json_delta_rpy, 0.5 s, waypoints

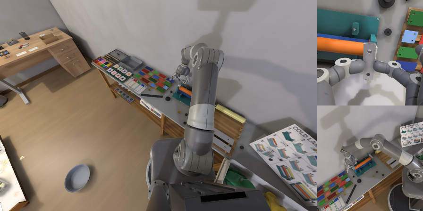R 735 -123 166, 0 1 -100, 63 78 0, 14, tips 0 -22 159, 30 94 176, 0 16 160, -30 101 174. Base. Camera 9 150 896, 54 -4 -84, -8 -100 0

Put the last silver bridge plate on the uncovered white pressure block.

{"arm": {"position": {"x": 12.4, "y": -1.4, "z": -31.5}, "rotation": {"roll": 0.0, "pitch": -0.2, "yaw": -4.7}, "grip": 0.00, "thumb": {"thumb_x": 0.0, "thumb_y": 6.5, "thumb_z": -3.7}, "index": {"index_x": 0.0, "index_y": 0.4, "index_z": 0.0}, "middle": {"middle_x": 0.0, "middle_y": -10.6, "middle_z": -5.2}, "ring": {"ring_x": 0.0, "ring_y": -2.1, "ring_z": 1.1}}, "base": {"forward": 0.4, "left": 0.0, "turn_left": 0.0}}
